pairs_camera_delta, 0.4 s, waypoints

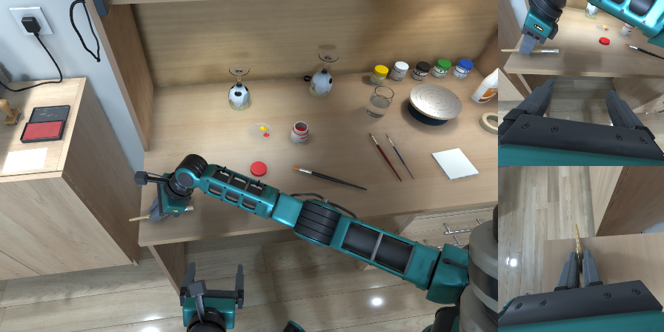R -247 124 832, -57 54 61, -23 -83 52, 13. L -72 232 689, 2 -41 91, 100 5 0, 94. Camera 771, 2 -59 -81

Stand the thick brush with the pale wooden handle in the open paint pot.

R: position x=+13 y=-20 z=-10 rotation rx=+1.3 ry=-0.1 rz=+0.1 grip=-5 | L: position x=+0 y=+0 z=+0
